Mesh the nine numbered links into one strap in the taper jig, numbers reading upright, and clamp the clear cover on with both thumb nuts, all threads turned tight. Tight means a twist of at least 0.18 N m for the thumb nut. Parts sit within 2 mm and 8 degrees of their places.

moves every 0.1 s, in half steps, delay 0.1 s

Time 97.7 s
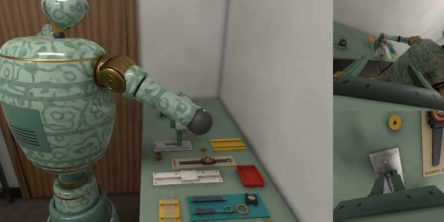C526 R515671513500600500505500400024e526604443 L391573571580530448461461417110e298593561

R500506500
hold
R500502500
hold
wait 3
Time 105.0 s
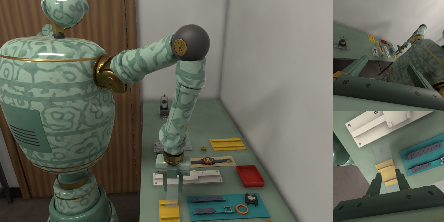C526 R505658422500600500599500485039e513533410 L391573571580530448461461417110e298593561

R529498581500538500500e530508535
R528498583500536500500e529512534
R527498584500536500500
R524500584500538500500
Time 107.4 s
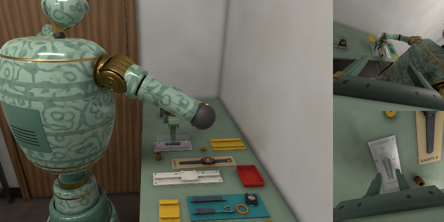C526 R507665513500600500504500400039e528600445 L391573571580530448461461417110e298593561

hold
hold
R498500499
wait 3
R501502498
R501506498500498500500
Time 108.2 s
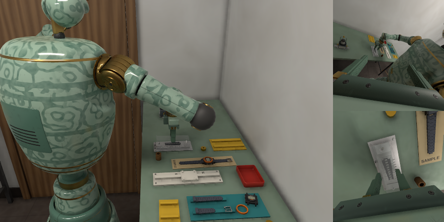C526 R507666513500600500504500400039e528601445 L391573571580530448461461417110e298593561

R500508497
R498510499
R500510500
R500510500
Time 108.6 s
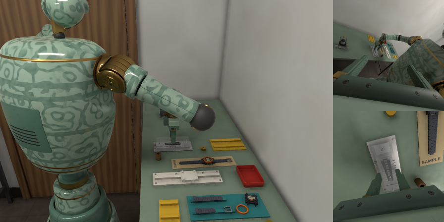C526 R507667513500600500505500400039e528601444 L391573571580530448461461417110e298593561

R500510500
R498512499
R498512499
R500510500
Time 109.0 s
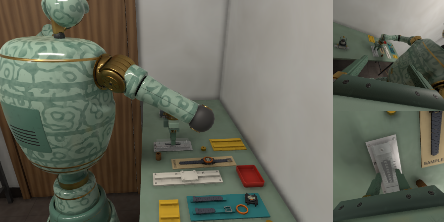C526 R507670513500600500505500400039e527603445 L391573571580530448461461417110e298593561

R500508500
R500506500
hold
hold
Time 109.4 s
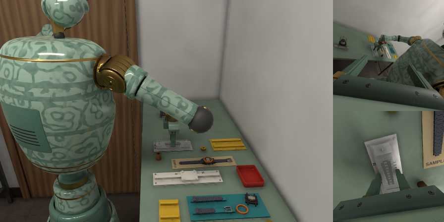C526 R507672513501600500505500400039e527604445 L391573571580530448461461417110e298593561

R500500500500500500500
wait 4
R500500500500500500511
hold
hold
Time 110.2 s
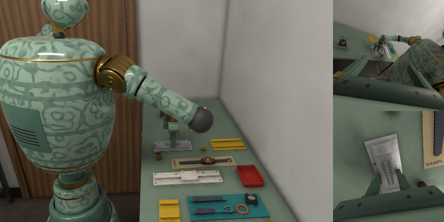C526 R507672513501600500505500400051e527604445 L391573571580530448461461417110e298593561

hold
R500494500
R500482497499500502500
R502466494
R509448486498500499500
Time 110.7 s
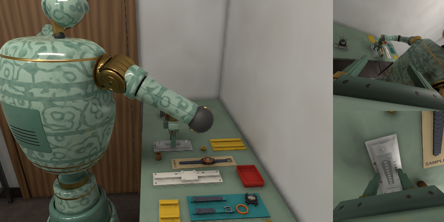C526 R507670513501600500505500400050e527603445 L391573571580530448461461417110e298593561

R518444468501502496490
R536452444500504490500
R548470423500506487500
R557486412500506487500
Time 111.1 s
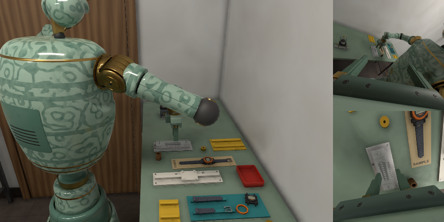C526 R511660506504600500503500400040e531592438 L391573571580530448461461417110e298593561

R558496408500506487500
R558500408499506486500
R558500408499506486500
R559500409499504486500
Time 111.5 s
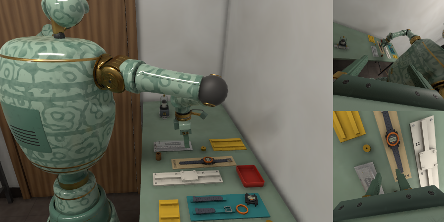C526 R523658488514599500499500400040e531567427 L391573571580530448461461417110e298593561

R559500409499506486500
R559500409500506484500
R558500408500506484500
R558498408499506486500e480458486
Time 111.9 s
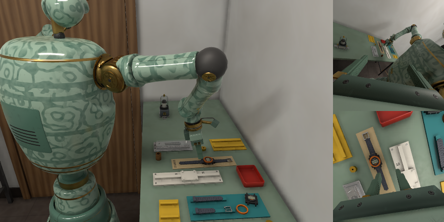C526 R536658468525597499495500400040e528548425 L391573571580530448461461417110e298593561

R559498409499506486500e480470481
R559500409499506486500
R559502409497506485500
R559500409497506485500
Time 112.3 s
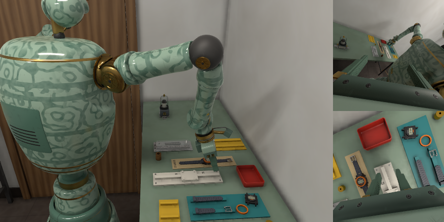C526 R548658449535594497491500400040e524540421 L391573571580530448461461417110e298593561

R559500409497506485500
R559498409498506483500
R559498409498506483500
R559500409497506485500
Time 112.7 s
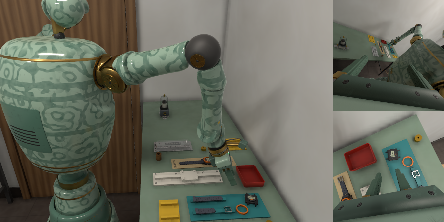C526 R561658429545589494487500401040e521540417 L391573571580530448461461417110e298593561

R559500409497506485500
R559500409497506485500
R557502412499506486500e487534466
R553508419497504487500e487542466
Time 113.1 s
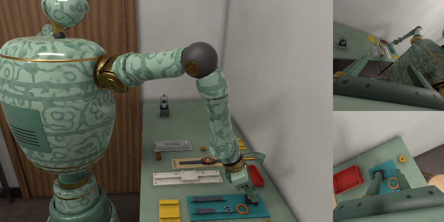C526 R573658410554584490483500401040e519544411 L391573571580530448461461417110e298593561

R545518433496504489500e493546476
R530534454496504492500e502550488
R516538477499502494500e507544498
R506528492e507532501
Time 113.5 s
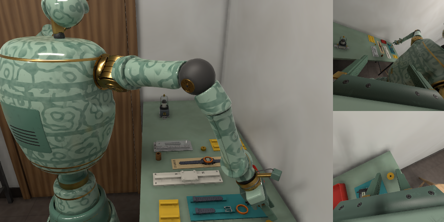C526 R582662395560579487480499402040e517554405 L391573571580530448461461417110e298593561

R501518498
R500510500
hold
hold
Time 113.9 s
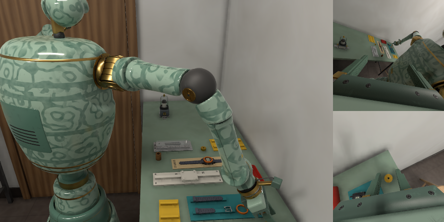C526 R583667394561579487480500402040e518559406 L391573571580530448461461417110e298593561

hold
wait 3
R497508503
R496514507
R496514507
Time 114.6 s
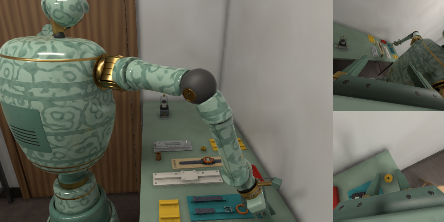C526 R583668394561579487480500402040e518559406 L391573571580530448461461417110e298593561

R498512506
R497514503
R499518502
R498518499
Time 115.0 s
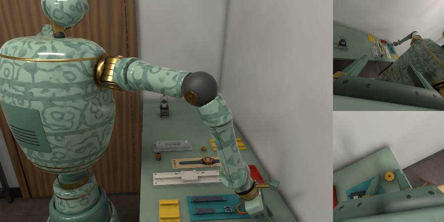C526 R582671396561579487480500402040e520562407 L391573571580530448461461417110e298593561

R500514500
R500508500
R500506500e510504513
hold
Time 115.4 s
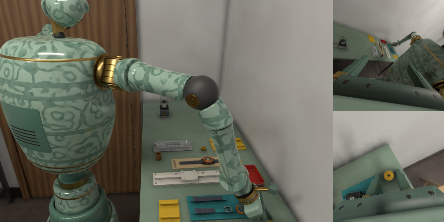C526 R582674396561579487480500402040e521564408 L391573571580530448461461417110e298593561

hold
hold
hold
R498502499500500500478
hold
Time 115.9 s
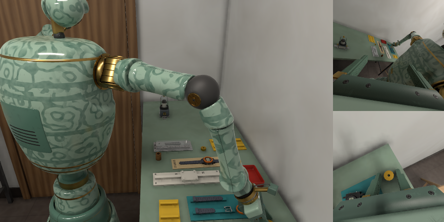C526 R582674396561578487480500402040e522564410 L391573571580530448461461417110e298593561

hold
hold
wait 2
R501490498
R500476500
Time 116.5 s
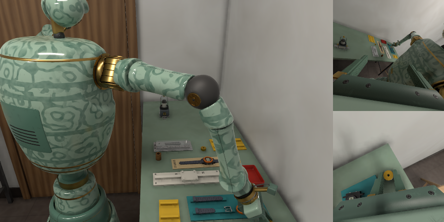C526 R582674396561578487480500402025e522565409 L391573571580530448461461417110e298593561

R495454509
R487438523
R476436548500496500500
R466448573502494501500
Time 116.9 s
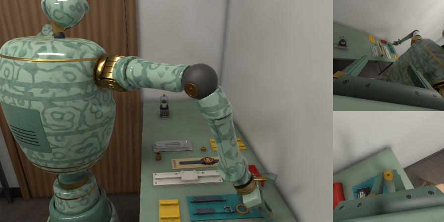C526 R580664399561578487480499402025e519556407 L391573571580530448461461417110e298593561

R458468589502494501500
R453484596500494500500
R450494599500494500500
R450498599500494500500
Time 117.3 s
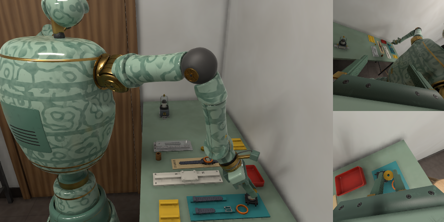C526 R571658418561579490484499401025e519547409 L391573571580530448461461417110e298593561

R450500599500494500500
R452500600500494500500e512524507
R453500598500494500500
R452500600503492500500
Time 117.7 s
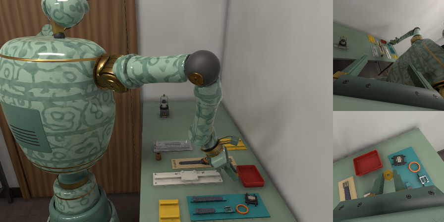C526 R561658439561579492488499401025e521549412 L391573571580530448461461417110e298593561

R451500597501492498500
R451498597500494500500
R451498597500494500500
R450500599500494500500
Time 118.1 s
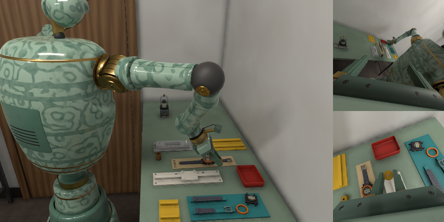C526 R551658460561579495493499400025e526557416 L391573571580530448461461417110e298593561

R451500597500494500500
R451500597500494500500
R451500597500494500500
R453498598500494500500
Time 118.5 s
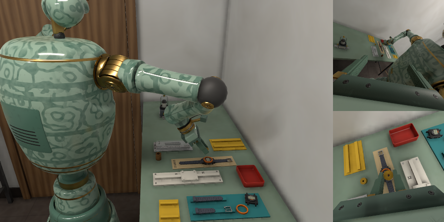C526 R541658481561579498497499400025e531571426 L391573571580531448461461417110e298593561

R453498598501492498500
R451500597501492498500e505562585
R455500590500494500500
R461500582500496500500
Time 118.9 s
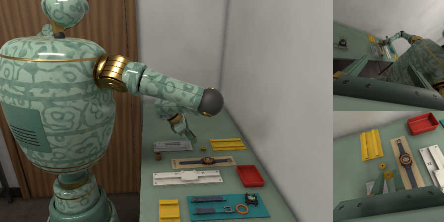C526 R531658501562579501502500400025e533586442 L391573571580531448461461417110e298593561

R469512563502496501500
R477524543
R488526521
R495520506
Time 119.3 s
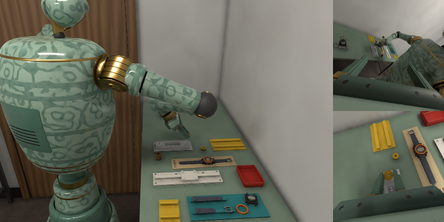C526 R525662514561579502504500400025e532595456 L391573571580530448461461417110e298593561

R498512499
hold
hold
R500500500
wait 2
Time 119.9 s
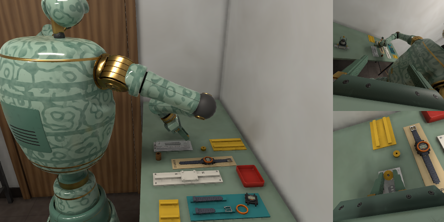C526 R525664514561579502504500400025e531597457 L391573571580530448461461417110e298593561

hold
R501500498
R503502500500500497500
R502504501
R499506502
R500508500
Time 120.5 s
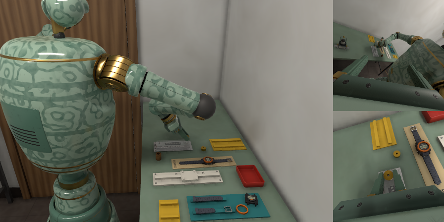C526 R525665514562578502504500400025e531597458 L391573571580530448461461417110e298593561

R500508500
R498506499
R498504499
hold
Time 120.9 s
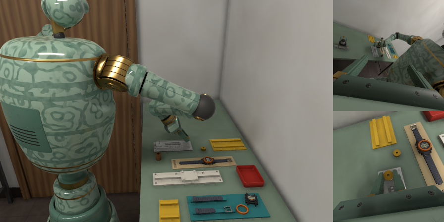C526 R525666514562578502504500400025e530598458 L391573571580530448461461417110e298593561

hold
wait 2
R500500500500500500515
hold
hold
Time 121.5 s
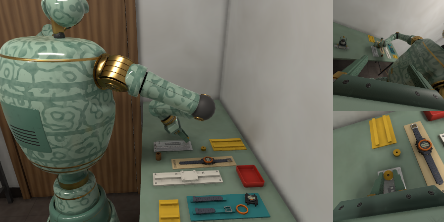C526 R525667514562578502504500400038e530598458 L391573571580530448461461417110e298593561

hold
R500498500499498504500
R500498500500498513500
R500500497500500526500
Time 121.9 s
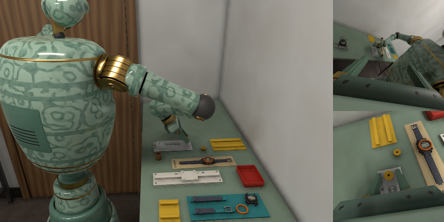C526 R525667514560580503505499400040e530598458 L391573571580530448461461417110e298593561

R498502496498500540500
R497504497497498554500
R496504499495496566500
R496500502492482563500
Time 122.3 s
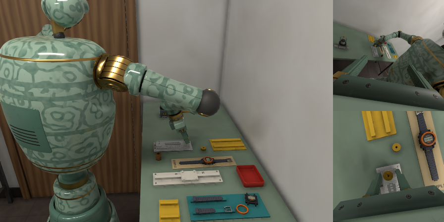C526 R524668514532595501506499400040e533591452 L391573571580530448461461417110e298593561

R497498503493458549500
R499498502496440530500
R498500499497430513500
R498500499499426504500
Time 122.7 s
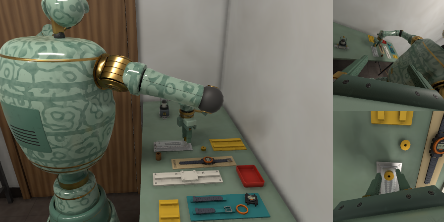C526 R524668514502600501537500407040e534586448 L391573571580530448461461417110e298593561

R498500499499424502500
R500498500500424500500
R500498500501424498500
R501500498501424498500
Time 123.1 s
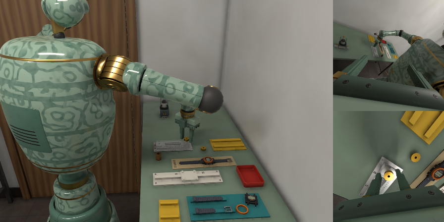C526 R524668514500600500580500440040e534586448 L391573571580530448461461417110e298593561

R501500498500424500500
R500500500500428500500
R498498499500432500500
R498498499500440500500
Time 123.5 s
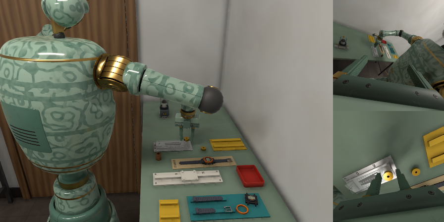C526 R524668514500600500600500490040e534586447 L391573571580530448461461417110e298593561

R500500500500452500500
R500500500500464500500
R500500500500476500500
R498500499502486501500
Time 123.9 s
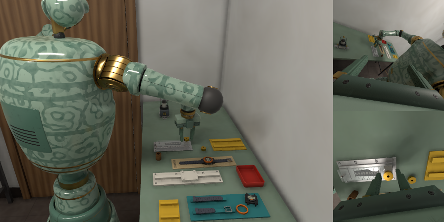C526 R524668514500600500597500523040e534587447 L391573571580530448461461417110e298593561

hold
R501498498500498500477
hold
hold
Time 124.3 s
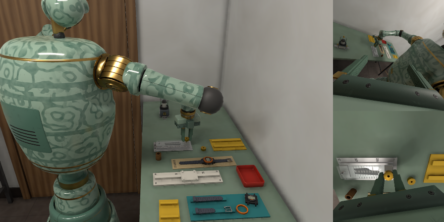C526 R524668514500600500596500527024e534587447 L391573571580530448461461417110e298593561

hold
R502498501500502500493
hold
R502498501500500500504
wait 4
R502500501500524500500
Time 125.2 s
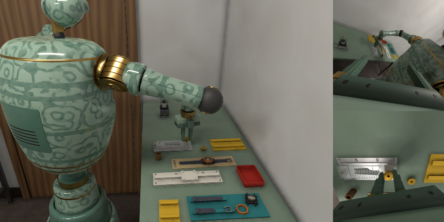C526 R524668514500600500596500527023e534587447 L391573571580530448461461417110e298593561

R502502501500566500500
R502502501500596500500
R502504501500606500500
R500504500498608499500
